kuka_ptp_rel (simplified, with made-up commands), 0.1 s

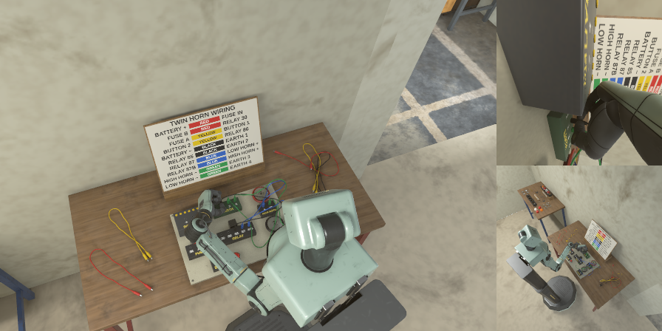R joints -13 3 97 -57 -72 4, 585 -95 58, -4 -80 -60, 99 -9 5, 0, tips 22 44 128, 24 66 132, 8 54 75, -14 52 67. Torso joints 690. Base. Camera -138 315 1574, 45 -33 -83, -56 -83 3

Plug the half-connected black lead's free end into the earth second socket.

PTP_REL {A1 -0.19, A2 0.09, A3 -0.30, A4 -0.13, A5 -0.05, A6 0.28}
